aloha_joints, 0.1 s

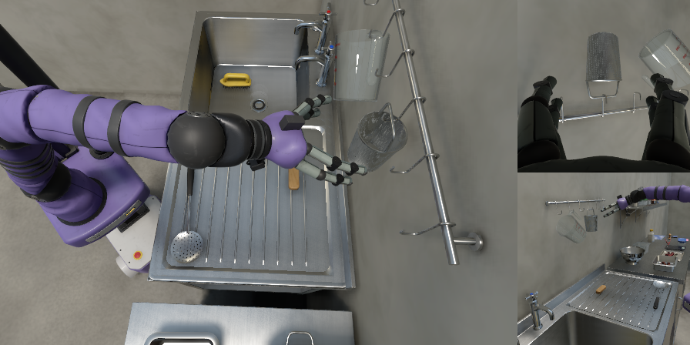R joints -36 21 -2 67 -135 -39 40, 564 490 513, 40 81 -42, -90 44 0, 126, tips 18 -74 147, 18 74 147, -18 74 147, -18 -74 146. Torso joints 579. Camera 670 209 965, -30 28 -91, 68 73 0
[-0.636, 0.363, -0.031, 1.163, -2.362, -0.687, 0.695, 1.00, 0.018, -0.074, 0.147, 0.018, 0.074, 0.147, -0.018, 0.074, 0.147, -0.018, -0.074, 0.146, 0.579]

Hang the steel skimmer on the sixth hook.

[-0.637, 0.363, -0.031, 1.163, -2.362, -0.687, 0.695, 1.00, 0.019, -0.074, 0.147, 0.018, 0.073, 0.147, -0.018, 0.073, 0.147, -0.018, -0.074, 0.147, 0.579]
